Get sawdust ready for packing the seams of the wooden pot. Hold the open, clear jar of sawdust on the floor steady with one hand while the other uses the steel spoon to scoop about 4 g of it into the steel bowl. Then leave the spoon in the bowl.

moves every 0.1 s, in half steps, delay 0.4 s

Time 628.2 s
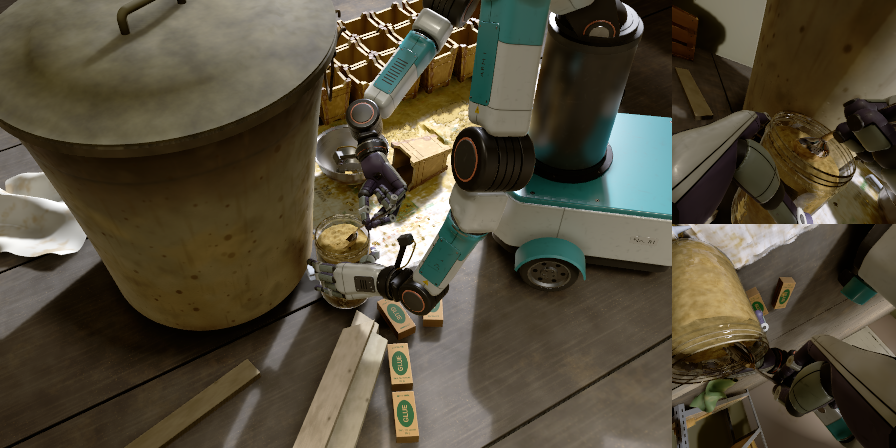C546 R504746481465504406577559474000t515541621i524553621m506555622r492529564l483531556e550685582 L490772482475543587596500527093t511516618i522386612m504398623r488403619l472388591e550678448

R508502503510492529500e506504522 Le492498499
R510502503510490531500
R508502505508490531500
R508504503508490531500
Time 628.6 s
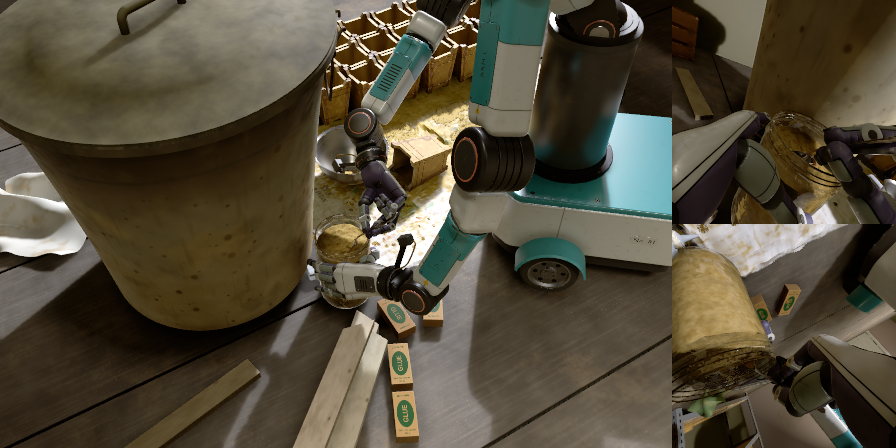C546 R505751481467504406574563477000t515541621i524553621m506555622r492529564l483531556e547684581 L490772482475543587596500527093t511516618i522386612m504398623r488403619l472388591e550678447

R506504504508490533500
R506504506506490534500
R506504506506490532500
R506504506504490532500
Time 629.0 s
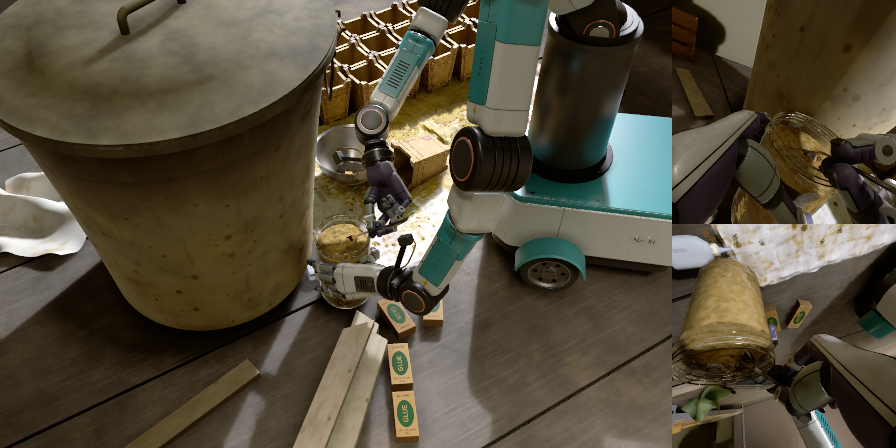C546 R507752482472504404559580486000t515541621i524553621m506555622r492529564l483531556e548685585 L490772482475543587596500527093t511516618i522386612m504398623r488403619l472388591e549678447

R504504506504490532500
R504506506504492534500e501500512
R502504504504494534500
R502494504504496530500
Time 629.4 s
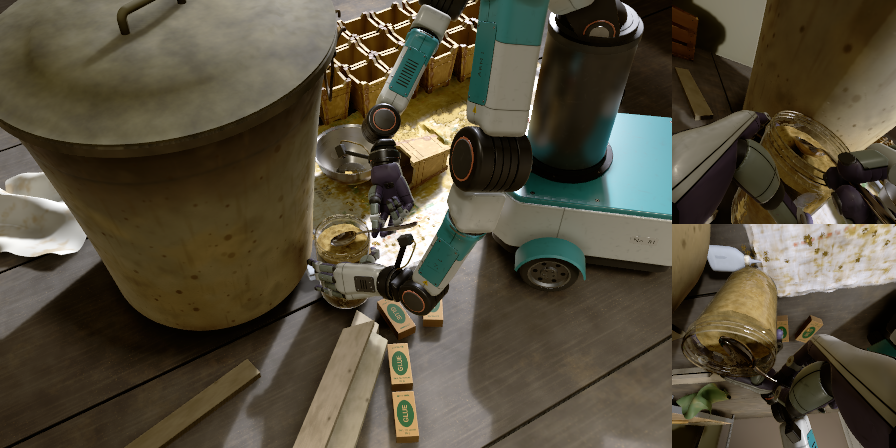C546 R508753483478503402540591494000t515541621i524553621m506555622r492529564l483531556e548685588 L490772483475543587596500527093t511516618i522386612m504398623r488403619l472388591e549678447

R502484502504498526500
R500480500501500520500
R498480500501500512500
R498488500500500506500
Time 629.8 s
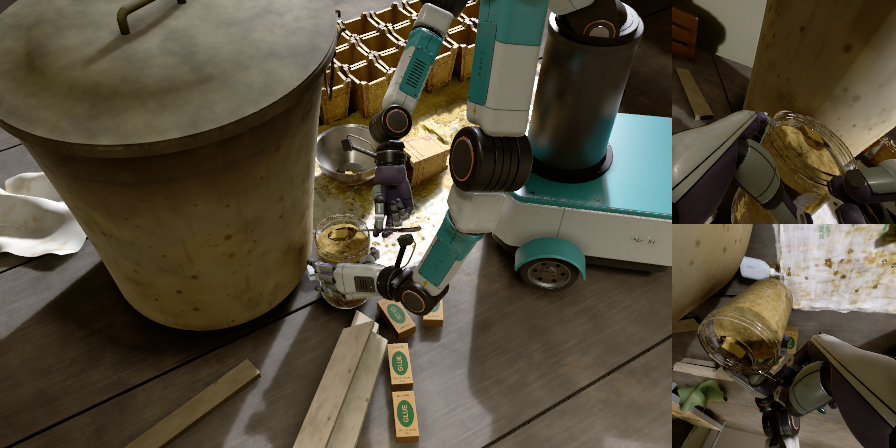C546 R509754484485502401513599500000t515541621i524553621m506555622r492529564l483531556e549685591 L490772482475543587596500527093t511516618i522386612m504398623r488403619l472388591e549678447

hold
hold
R500498502
hold
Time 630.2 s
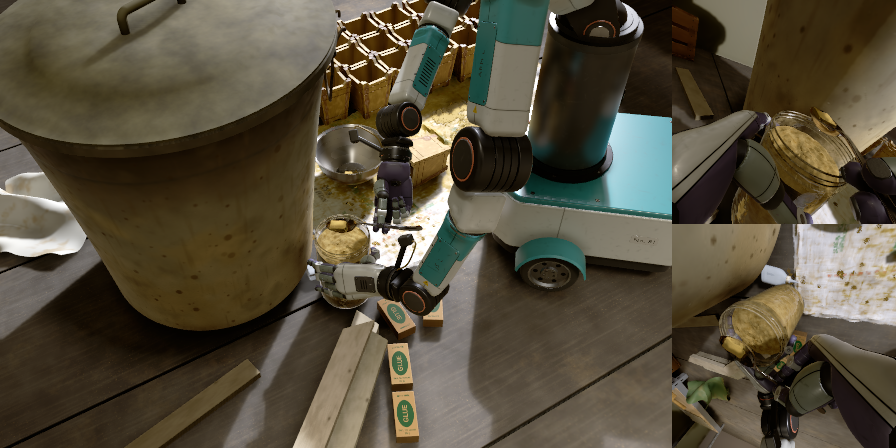C546 R510750484486502401498600502000t515541621i524553621m506555622r492529564l483531556e552686593 L490772482475543587596500527093t511516618i522386612m504398623r488403619l472388591e549678447

hold
hold
hold
hold
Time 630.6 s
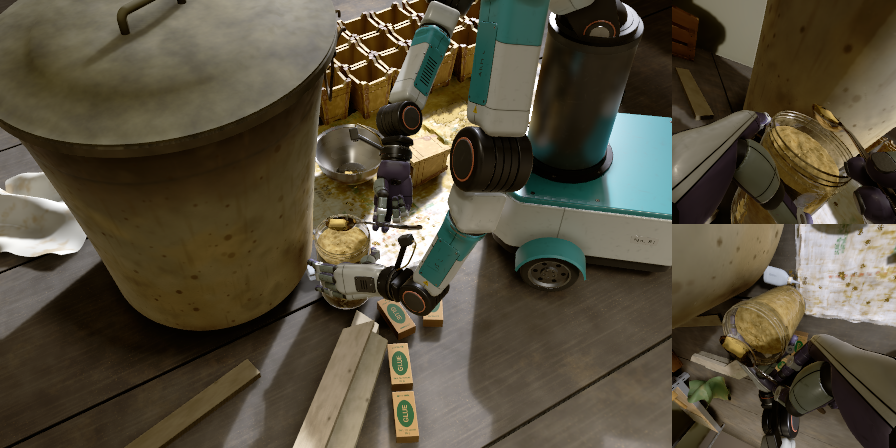C546 R509750484486501401497600502000t515541621i524553621m506555622r492529564l483531556e553686594 L490772482475543587596500527093t511516618i522386612m504398623r488403619l472388591e549678447

hold
R500498498
R500494498500502494500t501511495i498495498
R500490498497502486500
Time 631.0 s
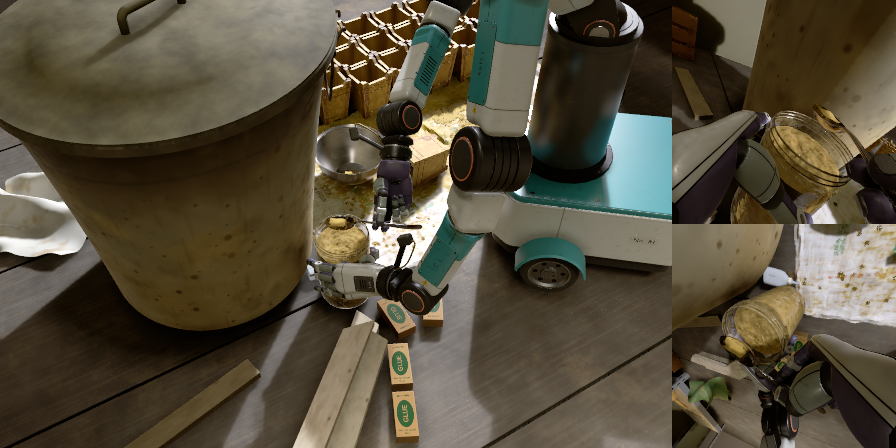C546 R509750484485501401497600502000t515541621i524553621m506555622r492529564l483531556e553686594 L490772483475543587596500527093t511516618i522386612m504398623r488403619l472388591e549678447

R502488496496504476500
R502484496496506470500e486496503
R502480496496506466500e484494503
R500482496496506466500
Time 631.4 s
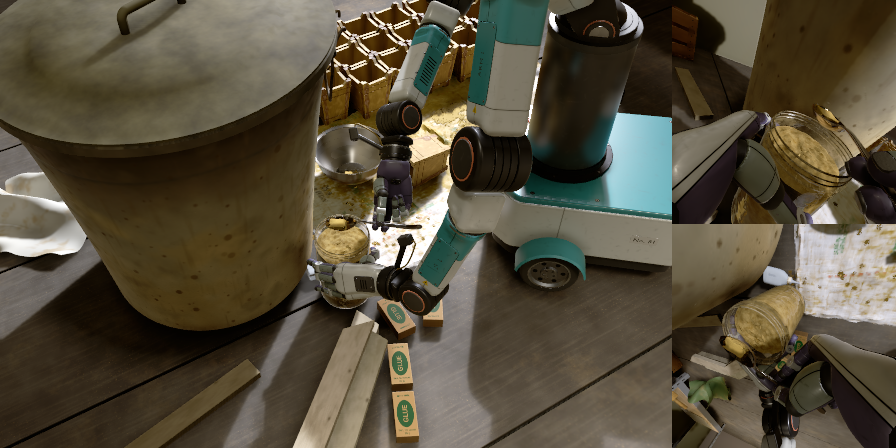C546 R509750484485501401499600501000t515541621i524553621m506555622r492529564l483531556e553687594 L490772482475543587596500527093t511516618i522386612m504398623r488403619l472388591e549678447

R498480494496506466500
R498482494494506466500
R494486496492508467500
R492490497492510467500
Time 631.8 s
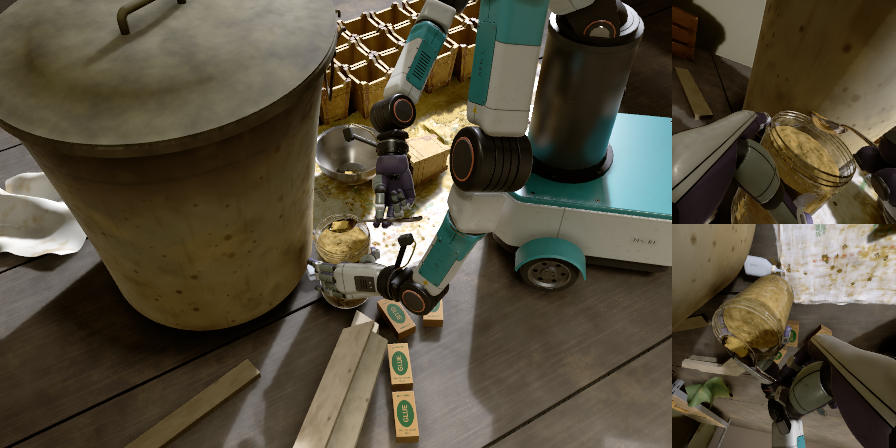C546 R509746483481502402521598498000t515541621i523553621m506555622r492529564l483531556e550686594 L490772483475543587596500527093t511516618i522386612m504398623r488403619l472388591e549678447

R490490497492510467500
R488490497492510469500
R488490497492510469500
R490492499492510469500
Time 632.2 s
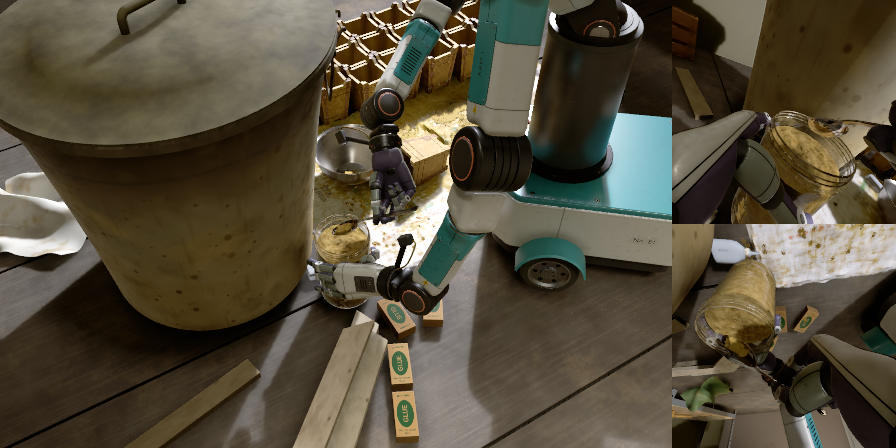C546 R508743482476503403545589491000t515541621i523553621m506555622r492529564l483531556e549685593 L490772483475543587596500527093t511516618i522386612m504398623r488403619l472388591e549678447

R492492499492510471500e495500490
R492492497492508474500e495500492
R494494498495506482500e497500492
R496496498497504488500
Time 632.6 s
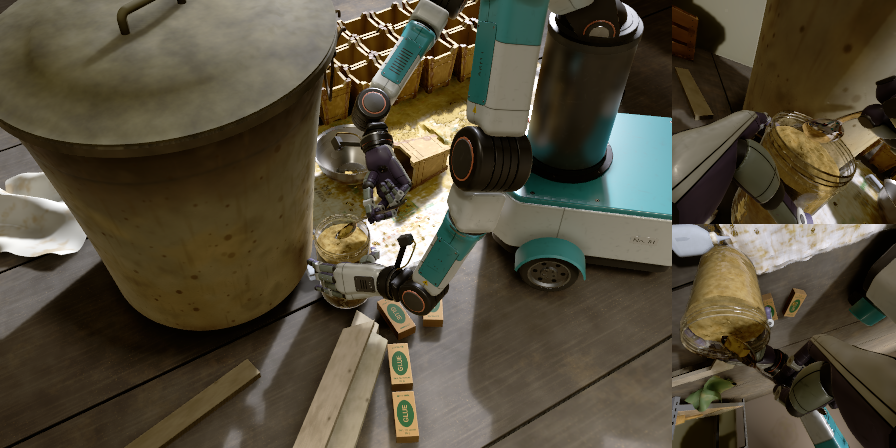C546 R506741482470503405562576483000t515541621i523553621m506555622r492529564l483531556e549685590 L490772483475543587596500527093t511516618i522386612m504398623r488403619l472388591e549678447

R498498500498502494500
hold
hold
hold
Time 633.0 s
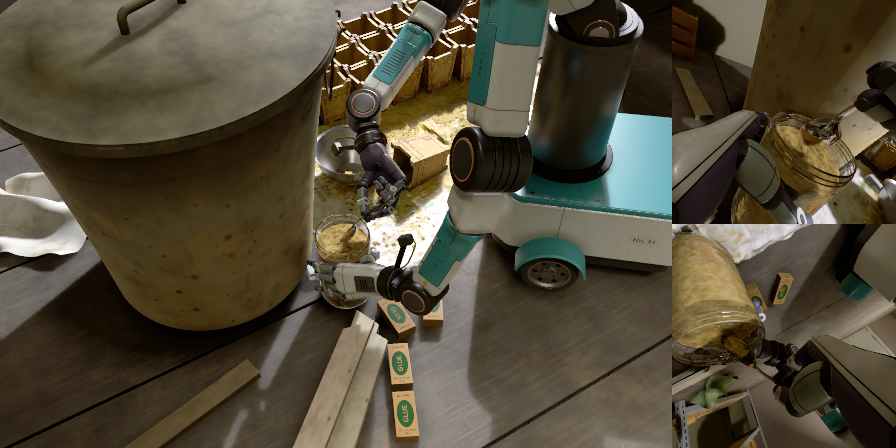C546 R503740481464505407576559474000t515541621i523553621m506555622r492529564l483531556e548685588 L490772483475543587596500527093t511516618i522386612m504398623r488403619l472388591e549678447

hold
hold
hold
hold
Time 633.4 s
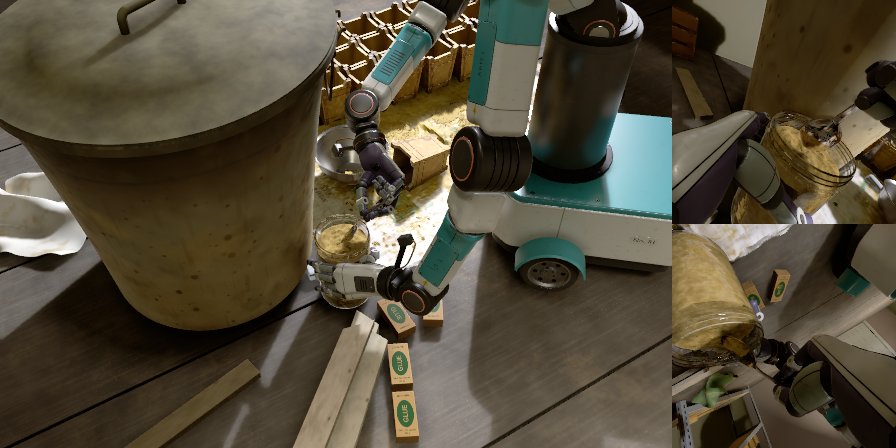C546 R503740481464505407578557472000t515541621i523553621m506555622r492529564l483531556e548685588 L490772482475543587596500527093t511516618i522386612m504398623r488403619l472388591e549678447

hold
hold
R500498500
hold
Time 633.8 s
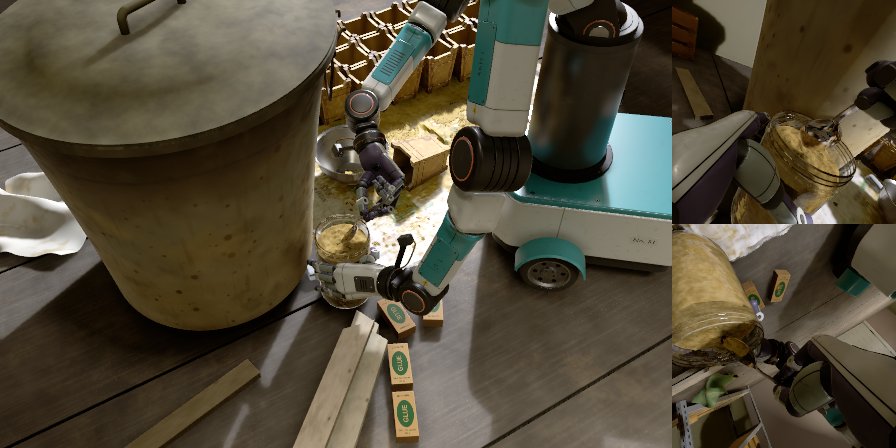C546 R503740481464505407577557472000t515541621i523553621m506555622r492529564l483531556e548685588 L490772483475543587596500527093t511516618i522386612m504398623r488403619l472388591e549678447

hold
hold
hold
hold
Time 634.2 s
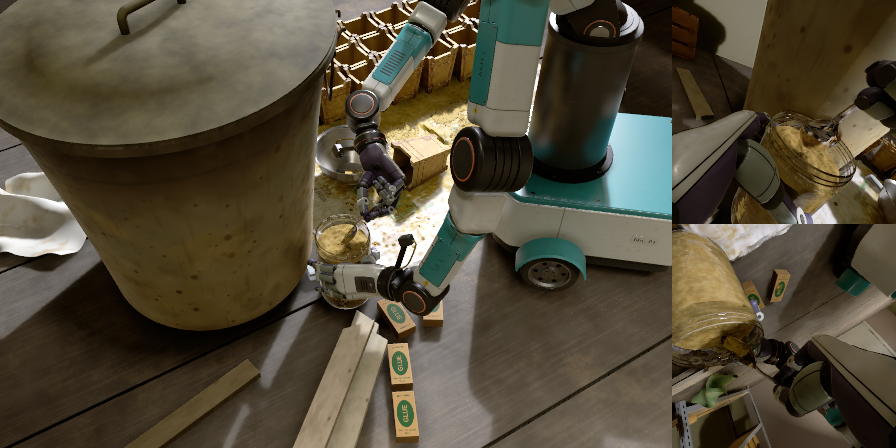C546 R503739481464505407577557473000t515541621i523553621m506555622r492529564l483531556e548685587 L490772482475543587596500527093t511516618i522386612m504398623r488403619l472388591e549678447

hold
hold
hold
R498498500498504496500t502510496m500495497
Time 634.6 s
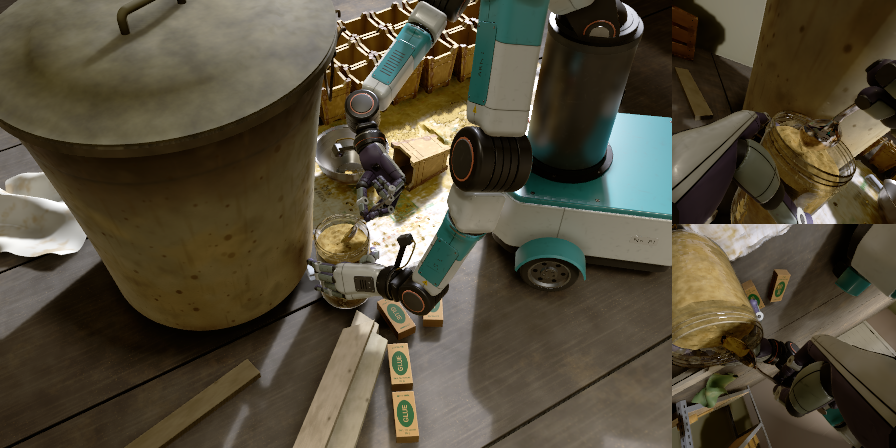C546 R503739481464505407577557472000t515541621i523553621m506555622r492529564l483531556e548685588 L490772483475543587596500527093t511516618i522386612m504398623r488403619l472388591e549678447

R494496498495508490500
R492494497493510484500
R490492497493514480500
R490492499493514482500
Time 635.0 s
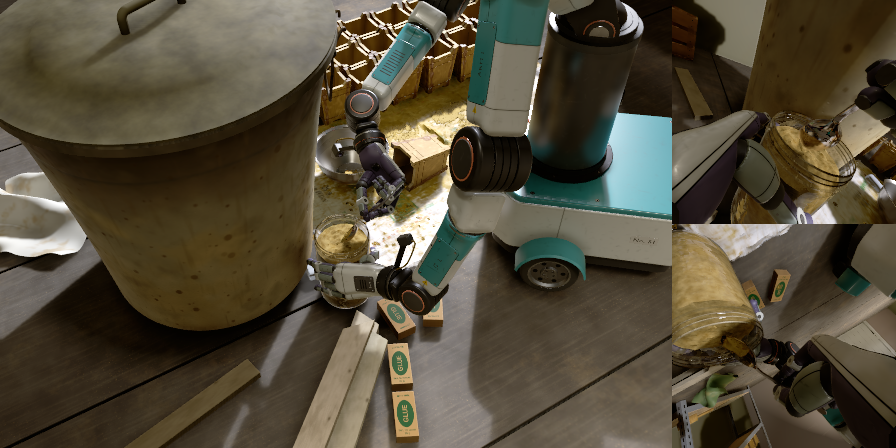C546 R503739481463505407577557472000t515541621i523553621m506555622r492529564l483531556e548685588 L490772483475543587596500527093t511516618i522386612m504398623r488403619l472388591e549678447

R492492499493512484500
R494496498493510488500
R496496498495506492500
hold
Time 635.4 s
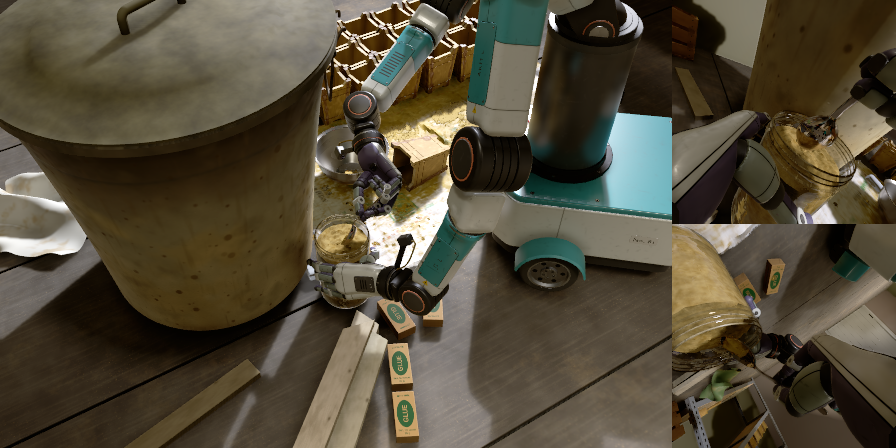C546 R501739481457505410581547464000t515541621i523553621m506555622r492529564l483531556e550686586 L490772483475543587596500527093t511516619i522386612m504398623r488403619l472388591e549678447

hold
hold
hold
hold
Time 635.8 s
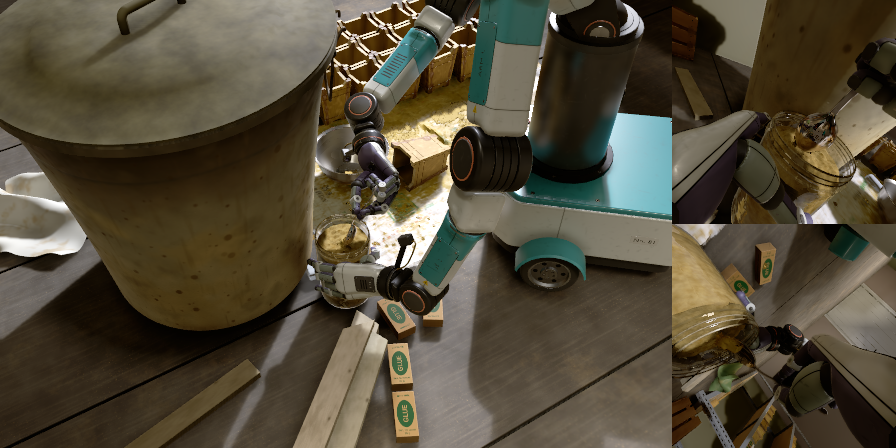C546 R500738481451505413581537456000t515541621i523553621m506555622r492529564l483531556e552686585 L490772483475543587596500527093t511516618i522386612m504398623r488403619l472388591e549678447

hold
hold
hold
hold
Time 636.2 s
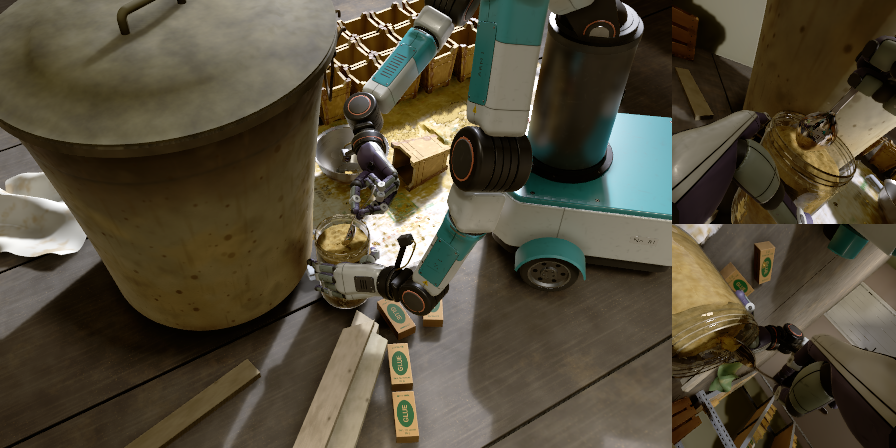C546 R499737481451505413582537456000t515541621i523553621m506555622r492529564l483531556e552686585 L490772482475543587596500527093t511516618i522386612m504398623r488403619l472388591e549678447

hold
R504500500502498506500
R508502499505496514500
R512504501510492521500
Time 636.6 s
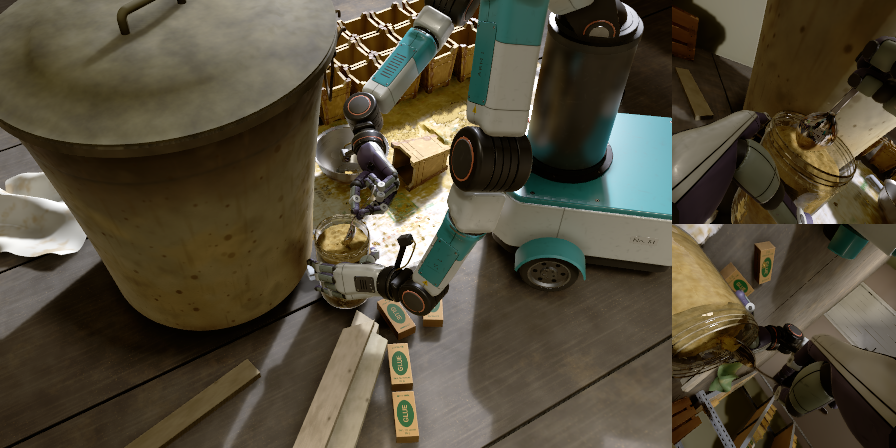C546 R499737481451505413582537456000t515541621i523553621m506555622r492529564l483531556e552686585 L490772482475543587596500527093t511516618i522386612m504398623r488403619l472388591e549678447

R514506501512490527500
R514506499514488529500
R516506499514488529500
R516506499514488531500e489496517
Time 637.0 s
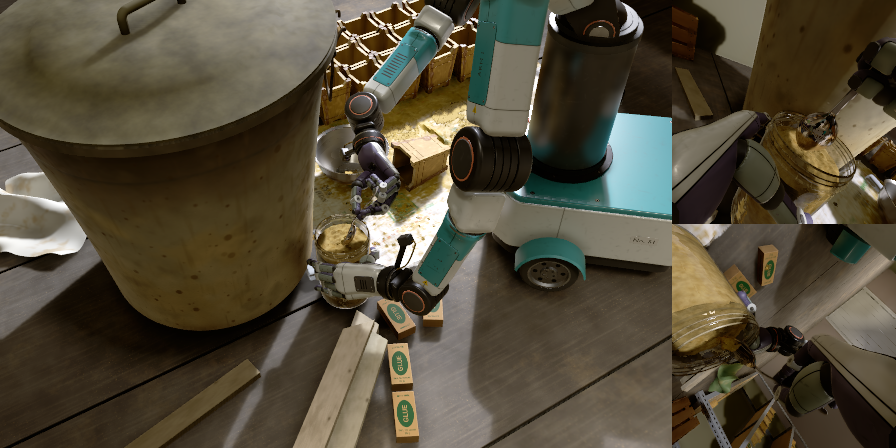C546 R500738481452504413580542458000t515541621i523553621m506555622r492529564l483531556e552686586 L490772482475543587596500527093t511516618i522386612m504398623r488403619l472388591e549678447

R516506499512488531500e489496517
R514506501512488531500
R512508501512490531500
R508510501510490533500
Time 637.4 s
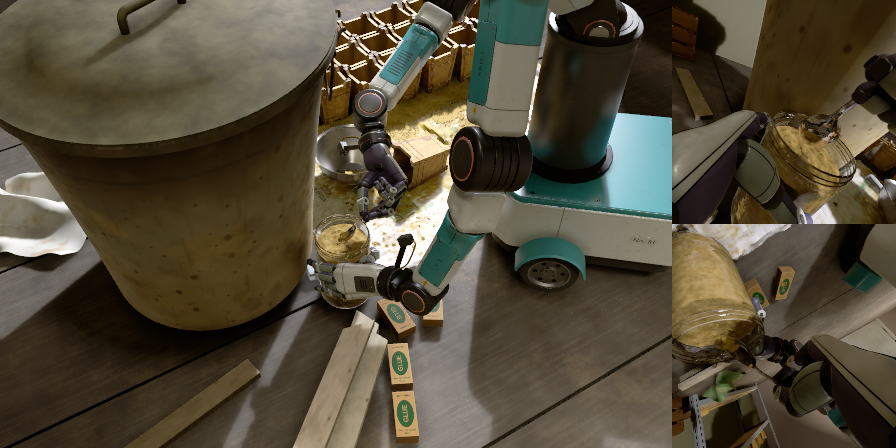C546 R503739480458504409574560468000t515541621i523553621m506555622r492529564l483531556e551686589 L490772482475543587596500527093t511516618i522386612m504398623r488403619l472388591e549678447

R504514504508490533500
R503516508508492534500
R503516508508492534500
R502514506508492534500i500495498m499496498
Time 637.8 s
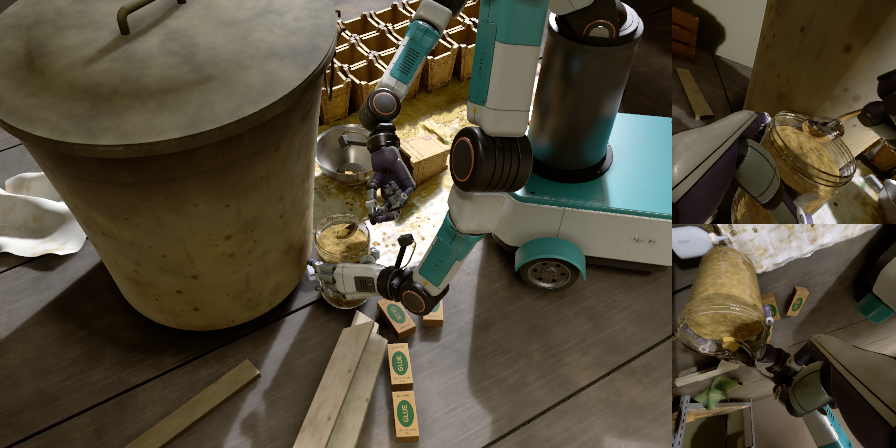C546 R507741480466503406557580482000t515541621i523553621m506555622r492529564l483531556e549686592 L490772482475543587596500527093t511516619i522386612m504398623r488403619l472388591e549678447

R502514506508492533500e502500504
R504514506506492534500
R504516506506492534500
R504514504508492531500
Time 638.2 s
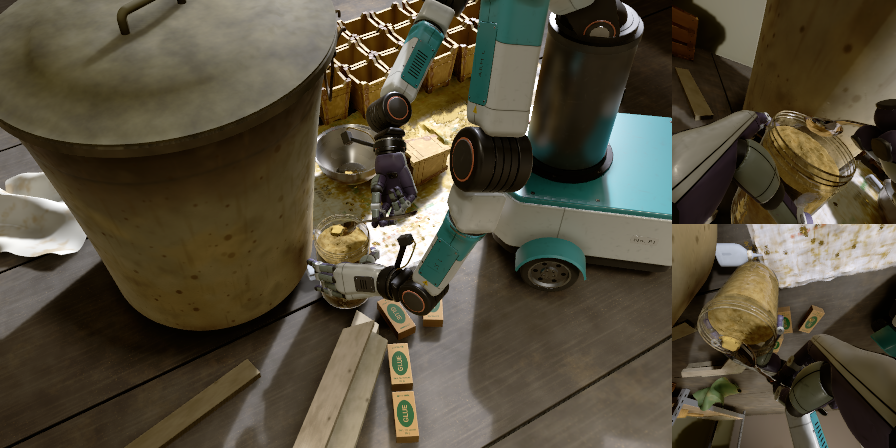C546 R508744481472502404535593491000t515541621i523553621m506554622r492529564l483531556e550686593 L490772483475543587596500527093t511516619i522386612m504398623r488403619l472388591e549678447

R502512502508494528500
R500508502503496520500
R502504502503496512500
R500502502
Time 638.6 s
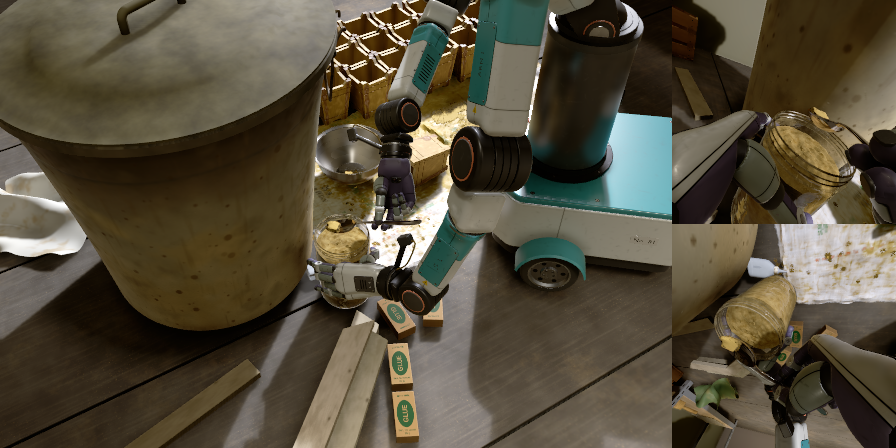C546 R509748483478500402510599498000t515541621i524553621m506555622r492529564l483531556e552686594 L490772483475543587596500527093t511516619i522386612m504398623r488403619l472388591e549678447

R500500500500500502500
hold
hold
hold
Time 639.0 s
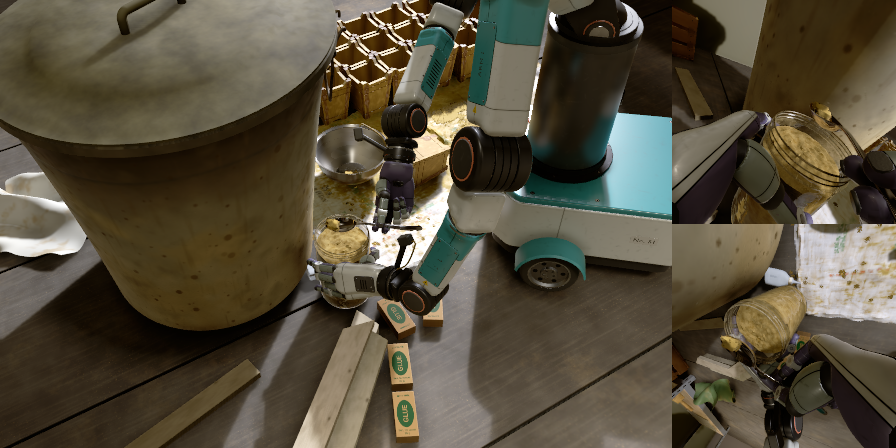C546 R509750483482501402494600502000t515541621i524553621m506555622r492529564l483531556e554687593 L490772483475543587596500527093t511516619i522386612m504398623r488403619l472388591e549678447

hold
hold
hold
hold
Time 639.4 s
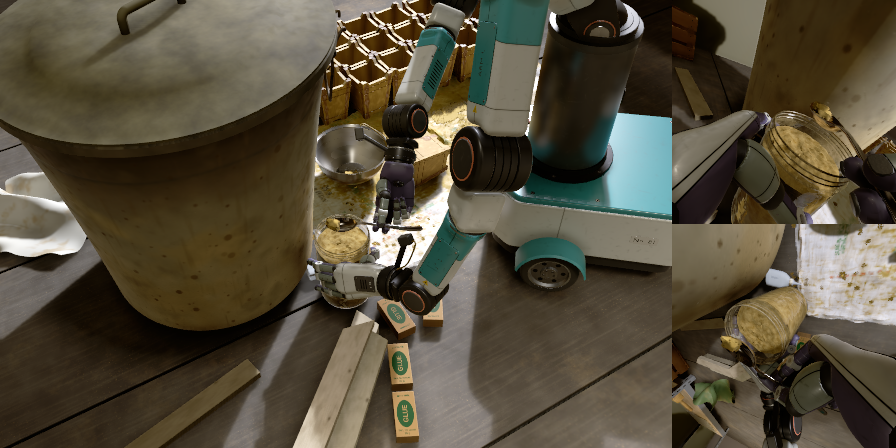C546 R510750483482501402493600502000t515541621i524553621m506555622r492529564l483531556e555687593 L490772483475543587596500527093t511516619i522386612m504398623r488403619l472388591e549678447

hold
R503498520502500498500
R505498544506500498500
R507500566510498495500e506494560
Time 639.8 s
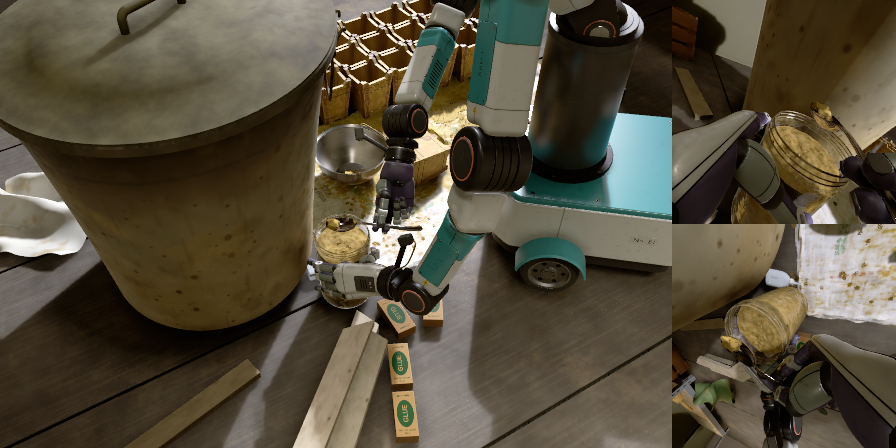C546 R510750483482501402494600502000t515541621i524553621m506555622r492529564l483531556e555687593 L490772483475543587596500527093t511516619i522386612m504398623r488403619l472388591e549678447

R508500578512496493500e499490570
R508502586512496493500e501486572
R510504585512498495500e503482568
R506506584512498495500e501478564
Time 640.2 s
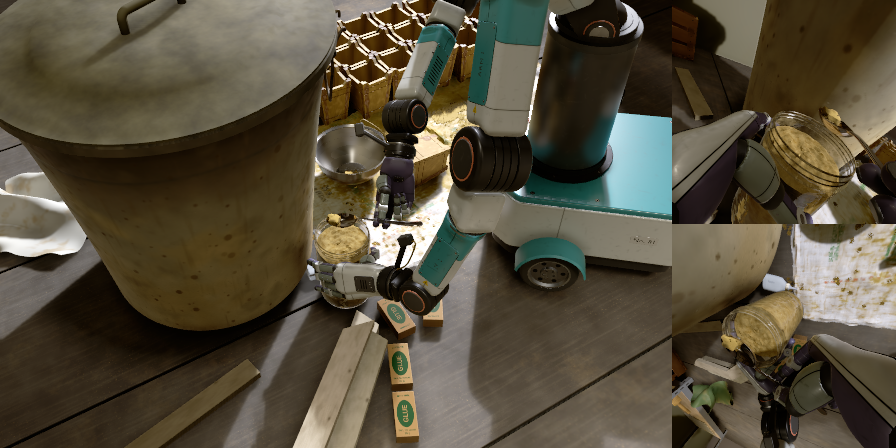C546 R510750488482503402495600504000t515541621i524553621m506555622r492529564l483531556e556687597 L490772482475543587596500527093t511516619i522386612m504398623r488403619l472388591e549678447

R506510584512496493500e498478560
R506512584514496493500e496476558
R504512584514496493500
R504514584514496493500
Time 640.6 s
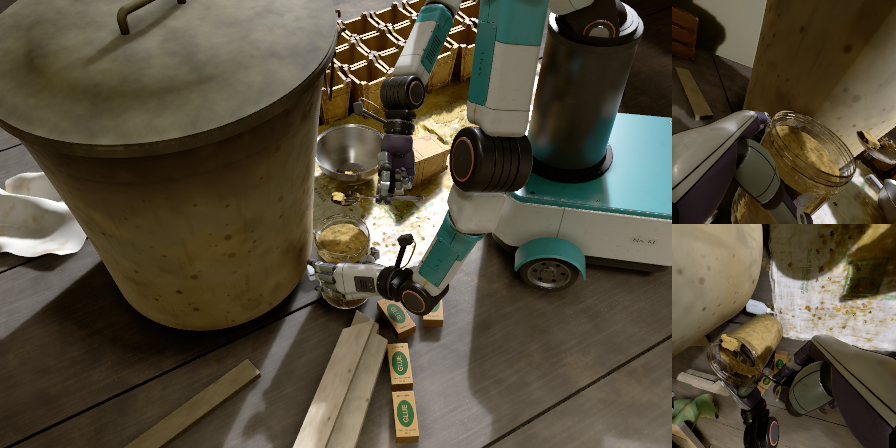C546 R512751506485513402499599514000t515541621i524553621m506555622r492529564l483531556e557684612 L490772482475543587596500527093t511516619i522386612m504398623r488403619l472388591e549678447

R502516584514496495500
R502518582514496495500e493472541
R502520582514496493500
R500522582514496493500
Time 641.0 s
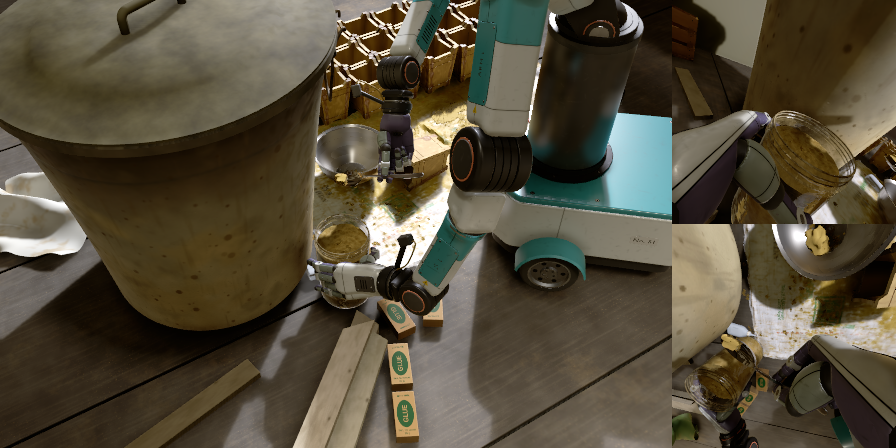C546 R513754525488524404504597524000t515541621i524553621m506555622r492529564l483531556e556679625 L490772483475543587596500527093t511516619i522386612m504398623r488403619l472388591e549678447

R500524580514494493500i498494498m500497499
R500524580514494493500
R500522582516496495500e492478525
R500520578520494493500 L500500500
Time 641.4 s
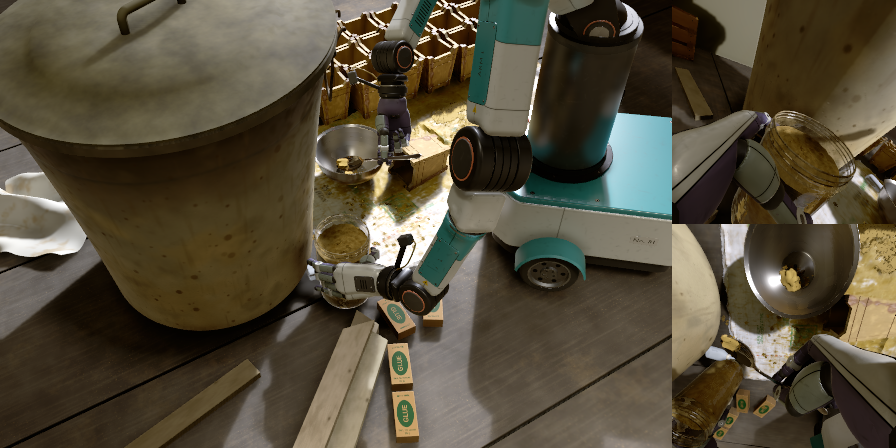C546 R514759543492534406508594534000t515541621i524553621m506555622r492529564l483531556e556673634 L490772482475543587596500527093t511516619i522386612m504398623r488403619l472388591e549678447

R499520568522492492500
R497516548526490492500
R496512528532488492500
R495508510533488492500
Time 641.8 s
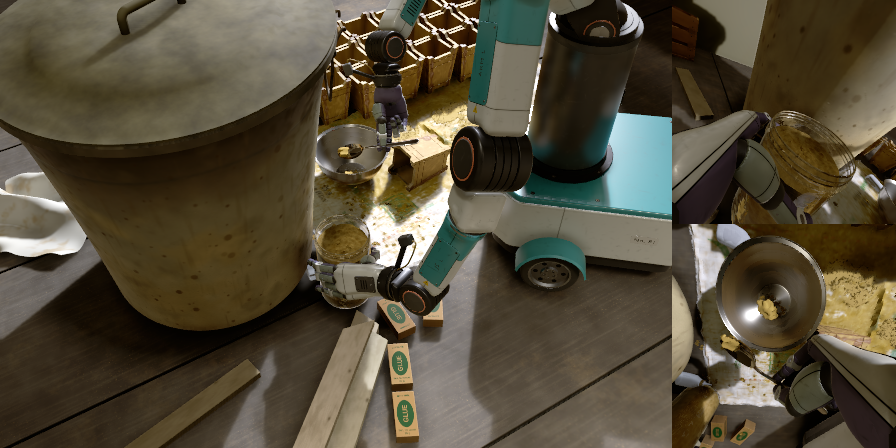C546 R514764561497545411511589544000t515541621i524553621m506555622r492529564l483531556e555668640 L490772482475543587596500527093t511516619i522386612m504398623r488403619l472388591e549678447

R494506502533488492500
R494506502534488494500
R496506502534486494500
R496506500533486492500e457506459
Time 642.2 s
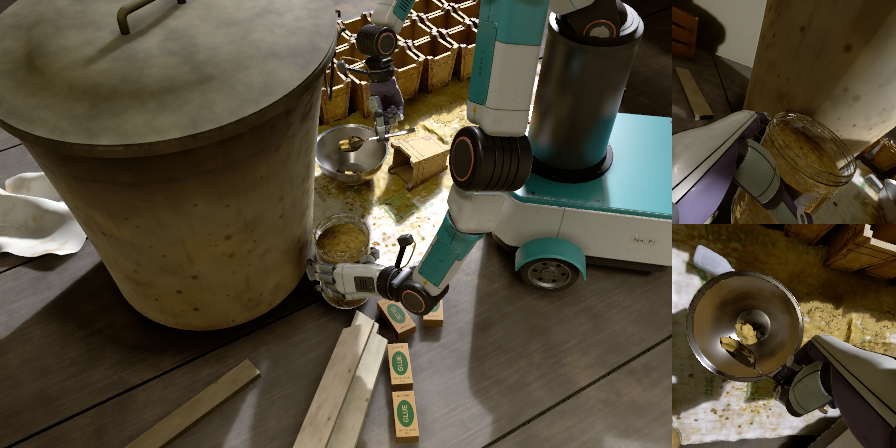C546 R514768573506558419513580559000t515541621i524553621m506555622r492529564l483531556e551666640 L490772482475543587596500527093t511516619i522386612m504398623r488403619l472388591e549678448

R496506500533486492500
R496508500532488494500
R496508500532488494500 L500498500
R496508500533486492500
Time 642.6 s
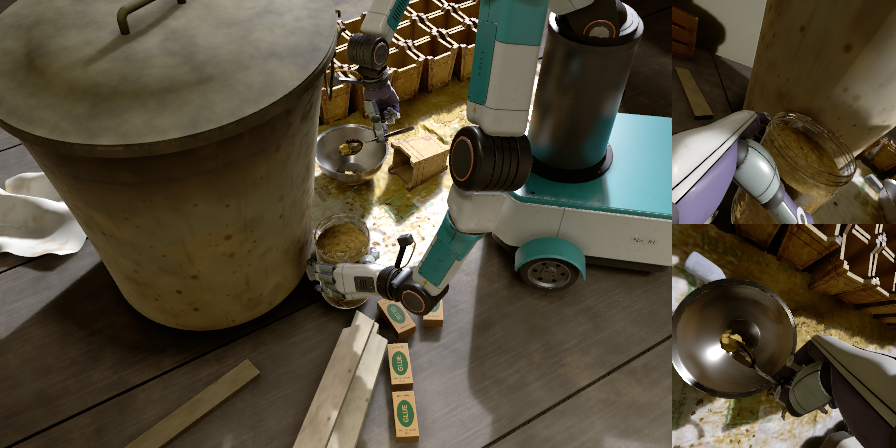C546 R513771575518578440510559580000t515541621i524553621m506555622r492529564l483531556e543668633 L490772482475543587596500527093t511516619i522386612m504398623r488403619l472388591e549678448

R496508502533486492500
R496508502532488494500
R496508500532488494500e479508427
R498510500533486492500e482510419
